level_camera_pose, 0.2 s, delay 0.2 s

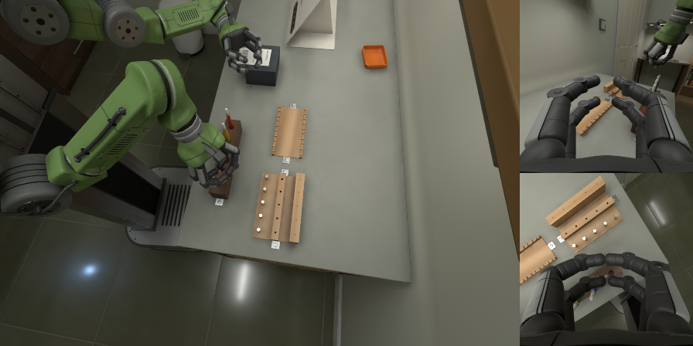R -111 536 210, 27 94 -23, -66 1 -75, 0, tips 18 -8 130, 18 5 130, -18 9 131, -18 -9 131. L -52 527 551, 44 0 -90, -90 0 -44, 18, tips 18 17 147, 18 -17 147, -18 -17 147, -18 17 146. Base. Camera 716, -4 93 37, 100 5 0
R472634302527594477434501425000t500500500i500500500m500500500r500500500 L487632388544500410410500456018t500500500i500500500m500500500r500500500 B500500500

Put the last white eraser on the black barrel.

R464638306526594478434500425000t500502499i500498499m500495497r500505497 L487632388544500410410500456017
